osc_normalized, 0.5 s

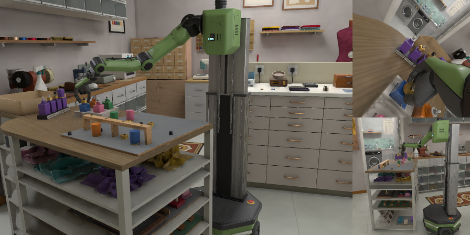R 508 -622 970, -13 -4 -99, 28 -96 0, 30, tips 15 24 124, 23 69 125, 6 69 125, -10 40 66. Base. Camera 1714 593 1260, -86 -46 -24, -47 89 -2

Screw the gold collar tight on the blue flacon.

[0.000, 0.000, 0.000, 0.000, 0.000, 0.000, 0.86, 0.019, 0.171, -0.076, -0.012, -0.073, -0.029, -0.006, -0.067, -0.042, 0.000, 0.000, -0.019, 0.000, 0.000, 0.000]
